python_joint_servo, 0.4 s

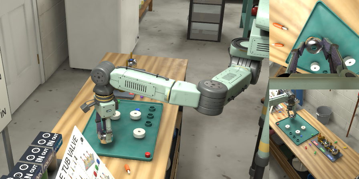R joints -82 96 86 84 -95 -95 134, 671 366 63, 0 0 -100, 68 -74 0, 56. Torso joints 559. Camera 205 1430 869, 28 -84 -47, -95 -32 1
arm.servo_j([-1.429, 1.671, 1.496, 1.474, -1.664, -1.654, 2.344])
arm.gripper.move(0.056)
torso.move(0.559)

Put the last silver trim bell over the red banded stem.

arm.servo_j([-1.366, 1.752, 1.433, 1.560, -1.753, -1.711, 2.179])
arm.gripper.move(0.048)
torso.move(0.560)
